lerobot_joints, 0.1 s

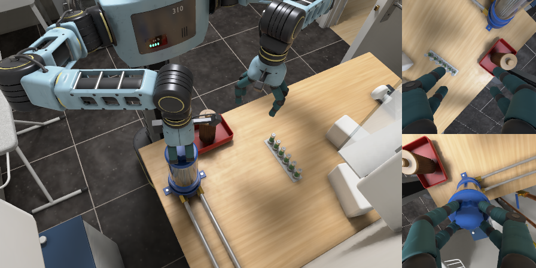R joints 113 35 -97 92 -71 96 -102, 481 -130 228, 0 0 -100, 94 -35 0, 29, tips 19 -23 131, 19 22 131, -19 25 131, -19 -23 131. L joints 106 38 -81 100 -76 97 -77, 461 102 253, 9 -12 -99, -80 -60 0, 74, tips 19 45 131, 19 -45 131, -19 -45 131, -19 45 131. Torso joints 726. Base. Camera 786 -240 830, -45 25 -86, 47 88 1
{"right_j1.pos": 113.5, "right_j2.pos": 35.0, "right_j3.pos": -96.6, "right_j4.pos": 92.4, "right_j5.pos": -70.8, "right_j6.pos": 96.0, "right_j7.pos": -101.9, "right_grip.pos": 26, "right_thumb_x.pos": 18.9, "right_thumb_y.pos": -22.9, "right_thumb_z.pos": 130.7, "right_index_x.pos": 18.6, "right_index_y.pos": 22.4, "right_index_z.pos": 130.9, "right_middle_x.pos": -18.6, "right_middle_y.pos": 24.8, "right_middle_z.pos": 130.6, "right_ring_x.pos": -18.6, "right_ring_y.pos": -23.4, "right_ring_z.pos": 130.6, "left_j1.pos": 105.6, "left_j2.pos": 37.6, "left_j3.pos": -80.8, "left_j4.pos": 100.4, "left_j5.pos": -76.1, "left_j6.pos": 97.5, "left_j7.pos": -77.4, "left_grip.pos": 67, "left_thumb_x.pos": 19.2, "left_thumb_y.pos": 45.4, "left_thumb_z.pos": 130.5, "left_index_x.pos": 18.6, "left_index_y.pos": -45.2, "left_index_z.pos": 131.2, "left_middle_x.pos": -18.6, "left_middle_y.pos": -45.4, "left_middle_z.pos": 131.4, "left_ring_x.pos": -18.6, "left_ring_y.pos": 45.0, "left_ring_z.pos": 131.2, "t1.pos": 726.5, "forward.pos": 0.0, "left.pos": 0.0, "turn_left.pos": 0.0}

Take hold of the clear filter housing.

{"right_j1.pos": 113.4, "right_j2.pos": 35.1, "right_j3.pos": -96.7, "right_j4.pos": 92.4, "right_j5.pos": -70.9, "right_j6.pos": 95.9, "right_j7.pos": -102.1, "right_grip.pos": 8, "right_thumb_x.pos": 19.0, "right_thumb_y.pos": -3.4, "right_thumb_z.pos": 123.1, "right_index_x.pos": 18.6, "right_index_y.pos": -6.0, "right_index_z.pos": 118.4, "right_middle_x.pos": -18.6, "right_middle_y.pos": -4.4, "right_middle_z.pos": 119.3, "right_ring_x.pos": -18.6, "right_ring_y.pos": 6.0, "right_ring_z.pos": 118.3, "left_j1.pos": 105.7, "left_j2.pos": 37.6, "left_j3.pos": -80.8, "left_j4.pos": 100.3, "left_j5.pos": -76.1, "left_j6.pos": 97.5, "left_j7.pos": -77.4, "left_grip.pos": 67, "left_thumb_x.pos": 19.1, "left_thumb_y.pos": 45.6, "left_thumb_z.pos": 130.5, "left_index_x.pos": 18.6, "left_index_y.pos": -45.4, "left_index_z.pos": 131.0, "left_middle_x.pos": -18.6, "left_middle_y.pos": -45.8, "left_middle_z.pos": 131.1, "left_ring_x.pos": -18.6, "left_ring_y.pos": 44.8, "left_ring_z.pos": 131.2, "t1.pos": 726.5, "forward.pos": 0.0, "left.pos": -0.1, "turn_left.pos": 0.0}
